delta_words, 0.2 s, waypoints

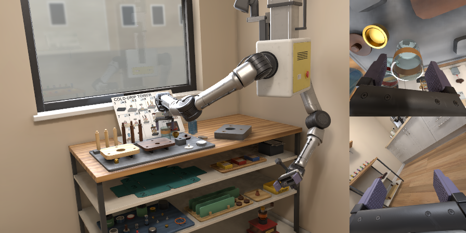R 482 662 1459, -56 -5 -82, -72 52 46, 94. L -85 459 1883, 0 100 0, -100 0 3, 77. Base. Camera 1344, -1 21 98, 100 6 0

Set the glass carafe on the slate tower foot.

R right 0 L down 19 away 1 tipaway 0
